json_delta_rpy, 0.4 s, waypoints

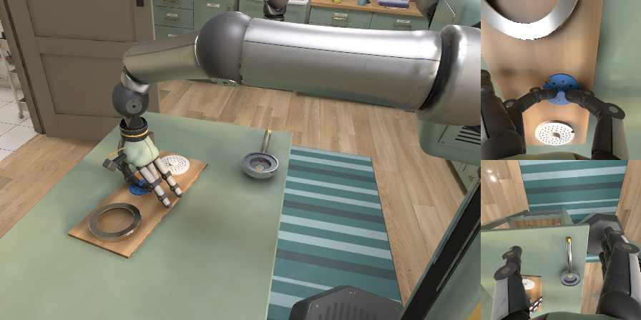R 516 -290 976, -1 0 -100, -98 -19 1, 126, tips 0 -75 145, 23 74 147, 0 74 147, -23 74 147. L 680 169 812, 0 1 -100, 99 -16 0, 11, tips 0 16 128, 23 -103 129, 0 -14 130, -23 -101 130. Base. Camera 243 717 1364, 27 -78 -56, -93 -36 6

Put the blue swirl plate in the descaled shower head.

{"right": {"position": {"x": 0.0, "y": 0.1, "z": 0.1}, "rotation": {"roll": 0.2, "pitch": -0.1, "yaw": -0.6}, "index": {"index_x": 0.0, "index_y": -0.1, "index_z": 0.0}}, "left": {"position": {"x": -1.3, "y": -0.6, "z": 6.0}, "rotation": {"roll": 0.0, "pitch": 0.2, "yaw": 0.0}, "grip": 0.00, "thumb": {"thumb_x": 0.0, "thumb_y": -15.6, "thumb_z": -9.9}, "index": {"index_x": 0.0, "index_y": 8.3, "index_z": 7.0}, "middle": {"middle_x": 0.0, "middle_y": 27.6, "middle_z": -18.9}, "ring": {"ring_x": 0.0, "ring_y": 8.5, "ring_z": 6.9}}, "base": {"forward": 0.4, "left": -0.1, "turn_left": 0.0}}
